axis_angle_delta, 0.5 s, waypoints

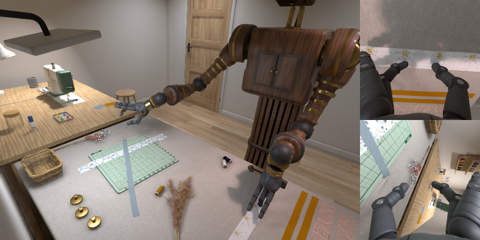R 599 -624 157, 65 -57 -50, 41 -30 86, 50, tips 0 -35 145, 23 102 129, 0 33 147, -23 100 132. L 484 175 26, 1 -4 -100, -100 0 -1, 51, tips 0 35 145, 23 -101 131, 0 -33 146, -23 -103 129. Camera 1168 295 687, -67 -59 -46, -67 74 3

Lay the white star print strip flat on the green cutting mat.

right position: 1.4 1.6 2.7; rotation: 0.24 -0.88 0.41 3.7; gripper: 5.0; thumb: 0.0 -0.1 -0.1; index: 0.0 0.0 -0.1; middle: 0.0 0.0 0.0; ring: 0.0 0.3 -0.3
left position: -0.5 -0.2 -0.5; rotation: -0.43 0.90 0.00 1.0; gripper: 5.1; thumb: 0.0 0.1 0.0; index: 0.0 -0.2 -0.2; middle: 0.0 0.0 0.0; ring: 0.0 0.0 0.0
